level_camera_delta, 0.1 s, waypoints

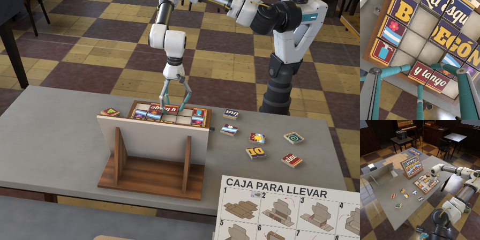R 22 912 1503, 0 100 0, -99 0 12, 68, tips 0 -38 199, 36 21 199, -36 21 199. Base. Camera 936, 3 54 84, 100 -6 0

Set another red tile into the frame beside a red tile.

R500494500500500500506t500495501i501500500m497501500 B500500500
